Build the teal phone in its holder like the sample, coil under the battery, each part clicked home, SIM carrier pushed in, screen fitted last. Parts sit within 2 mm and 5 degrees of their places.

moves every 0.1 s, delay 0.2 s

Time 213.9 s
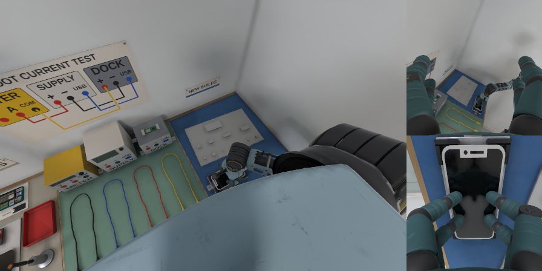C560 R528673301500600500452500588030t519477631i519523631m481523631r481477631e595599270 L386516280573507569565460435112t519566631i519434631m481434631r481566631e382573213 E472560

Ri500501501
R501511500t500501500i500497500m500497500r500503500
R501508500t500505499i500492498m500492498r500508498
R501504500t500508498i500487496m500487496r500513496
R501498499i500488497r500512497
R502492500i500494499m500494499r500506499
R501484500t500494502i500510503m500510503r500490503
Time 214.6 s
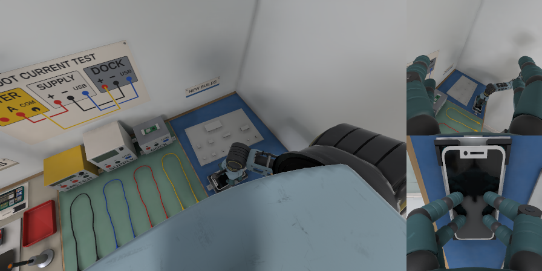C560 R528673301500600500452500588021t518480629i519518629m481518629r481483629e595599270 L386516280573507569565460435112t519566631i519434631m481434631r481566631e382573213 E472560

R501480499
R501485498
R501492499
hold
hold
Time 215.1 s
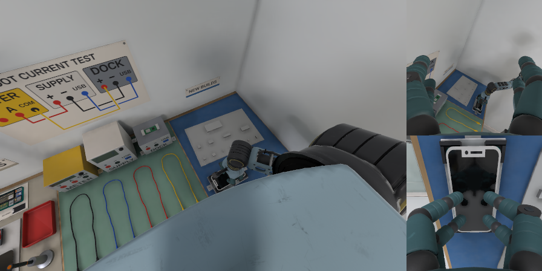C560 R528668300500600500452500588027t518478631i519521630m481521630r481479630e596598270 L386516280573507569565460435112t519566631i519434631m481434631r481566631e381573213 E472560

R500489501t500497500i500504500m500504500r500496500
R499476503499500499500t500485500i500515500m500515500r500485500
R494461510497500498500t500475500i500525500m500525500r500475500
R489454519493500496500
R482458530490500494500i500514500
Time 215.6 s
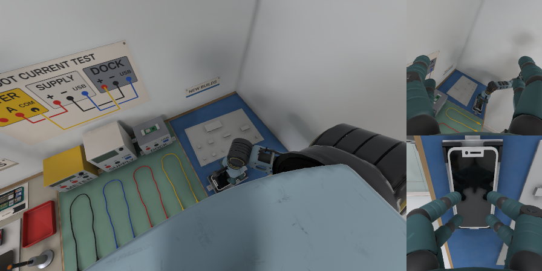C560 R528666300501600500452500588033t518475631i519524631m481524631r481476631e597597270 L386516280573507569565460435112t519566631i519434631m481434631r481566631e382573212 E472560

R477467537488500493500t500496500m500506500e457519553
R479474533489500493500e464509555
R485478524492500495500e477499546
R494485513e489496527
R499492504
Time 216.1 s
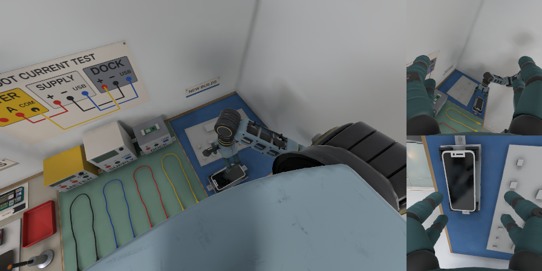C560 R521649312509599487453516587079t518452631i519547631m481548631r481453631e584604286 L386516280572507569565460435112t519566631i519434631m481434631r481566631e382573213 E472560

hold
hold
R501500500
hold
hold
